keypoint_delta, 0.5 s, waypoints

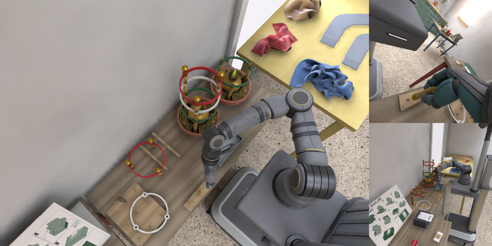R 83 993 177, 0 100 1, -12 1 -99, 9, tips 13 28 104, 20 49 105, 5 49 106. Base. Camera 1106, -1 92 39, 100 2 0

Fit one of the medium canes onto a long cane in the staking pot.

R543361587512500488494500514t500505499i500498499m500497498 B500500500
